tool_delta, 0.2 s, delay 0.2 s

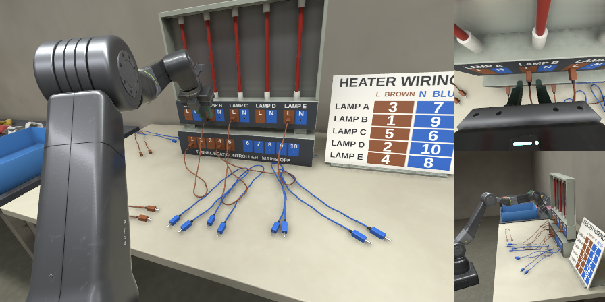R -102 242 794, 17 85 50, 95 0 -32, 27. Base. Camera 430, -4 45 89, 100 9 0

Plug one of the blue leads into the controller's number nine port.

R455518460520499469500
